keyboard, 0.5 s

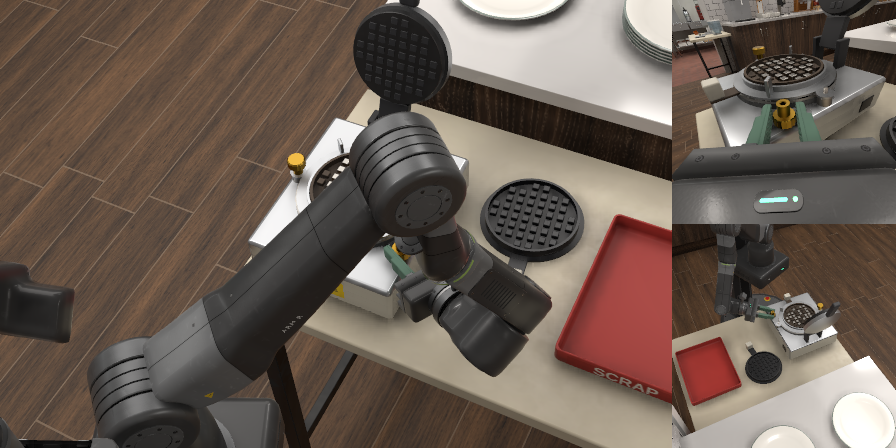R -14 1192 891, -49 17 85, 87 0 50, 29. Base. Camera 2047, -7 78 62, 100 9 0

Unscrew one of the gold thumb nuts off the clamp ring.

> a2 r10 s1 k6 l4 x29
